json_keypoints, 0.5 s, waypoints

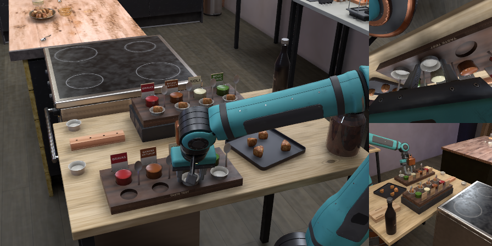R 291 225 856, 39 -11 -91, 28 96 0, 50. Camera -599 651 1587, 79 -36 -50, -42 -91 0
{"arm": {"points": [244.4, 238.5, 965.6, 281.4, 191.1, 855.9, 300.8, 258.6, 855.9]}}

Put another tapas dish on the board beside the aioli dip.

{"arm": {"points": [244.2, 238.0, 965.4, 279.6, 185.4, 855.7, 302.1, 263.4, 855.6]}}
